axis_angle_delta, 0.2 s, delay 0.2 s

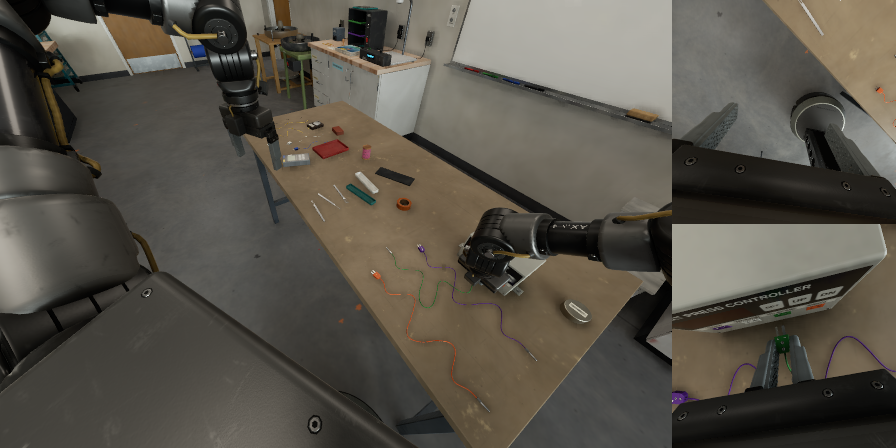R 622 -150 876, 41 -22 -88, -47 -88 0, 15. L 468 463 1166, 0 0 -100, 0 -100 0, 110. Camera 119 39 1482, 59 34 -74, 50 -87 0

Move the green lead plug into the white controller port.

right position: 1.6 2.5 0.0; gripper: 0.0
left position: 0.0 0.0 0.0; rotation: -0.46 0.07 0.88 0.1
